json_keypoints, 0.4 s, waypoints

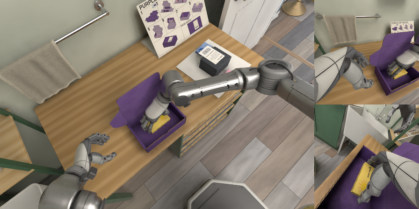R 630 15 862, 0 -1 -100, 1 100 -1, 104, tips 9 -11 132, 25 109 135, 7 109 135, -11 110 132. L 623 234 1004, -4 -57 -82, -100 7 0, 49, tips 13 -18 134, 25 -83 135, 7 -84 135, -11 -85 132. Base. Camera 365 145 1627, 40 -21 -89, -62 -78 -9
{"right": {"points": [630.8, 16.3, 982.5, 629.7, -46.5, 863.0, 631.2, 77.2, 862.0], "thumb": [8.6, -11.5, 132.0], "index": [24.9, 109.3, 135.4], "middle": [6.6, 109.2, 135.4], "ring": [-11.3, 109.6, 131.6]}, "left": {"points": [628.2, 302.7, 1102.0, 588.8, 236.4, 1003.7, 658.0, 231.7, 1003.6], "thumb": [13.3, -18.0, 133.7], "index": [24.9, -83.4, 135.2], "middle": [6.8, -83.6, 135.3], "ring": [-11.0, -84.7, 131.5]}, "base": [0.0, 0.0, 0.000]}

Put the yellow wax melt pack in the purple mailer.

{"right": {"points": [629.9, 14.7, 941.9, 629.4, -40.7, 822.2, 630.9, 69.2, 821.7], "thumb": [4.6, -2.4, 133.0], "index": [24.7, 100.7, 137.3], "middle": [6.0, 103.5, 135.9], "ring": [-11.2, 106.3, 132.0]}, "left": {"points": [628.0, 302.5, 1102.2, 588.7, 236.3, 1003.7, 657.9, 231.5, 1003.8], "thumb": [13.3, -18.3, 133.7], "index": [24.9, -83.2, 135.6], "middle": [6.8, -83.9, 135.4]}, "base": [0.0, -0.1, 0.000]}
